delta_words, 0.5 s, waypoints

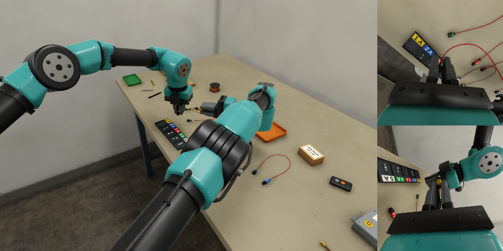R 39 457 725, -93 0 36, 4 -99 11, 9. L -55 512 812, 0 99 12, 94 4 -33, 11. Camera 600, -2 59 81, 100 4 0

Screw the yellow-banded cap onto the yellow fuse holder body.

R right 0 tipaway 0 close 9 L right 1 up 30 near 29 tipaway 1 ccw 39 tipright 6 close 11
